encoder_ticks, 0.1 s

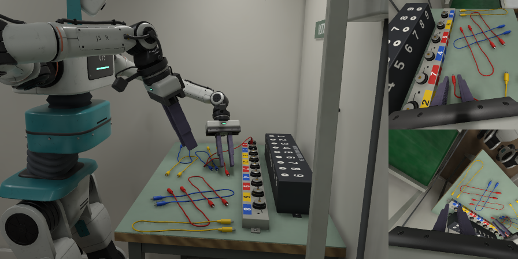R joints 115 71 -104 128 90 -71 29, 438 -236 1031, 37 20 -91, -48 87 0, 26. L joints 58 57 -73 84 103 -57 121, 518 243 824, 15 -53 -83, -96 -28 0, 27. Torso joints 378. Base. Camera 551 -1053 1251, -12 97 -22, 99 12 1
3351,2855,868,3507,3071,1246,2383,26,2705,2700,1215,3008,3224,1398,3425,27,378,0,0,2048

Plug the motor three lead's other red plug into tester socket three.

3351,2855,868,3507,3071,1246,2383,26,2685,2684,1212,2988,3216,1420,3417,27,378,0,0,2048
